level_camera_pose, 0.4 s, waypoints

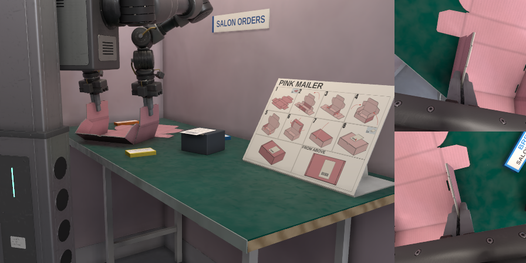R -188 219 1577, 6 98 17, 92 1 -40, 2. L -418 217 1677, 8 98 16, 92 -1 -40, 2. Base. Camera 338, 0 18 98, 100 0 0
R453555644506598517592501460002 L396554669508598516592499460002 B500500500

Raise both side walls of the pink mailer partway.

R463557640491597522592517465042 L387556669522597510592483465042
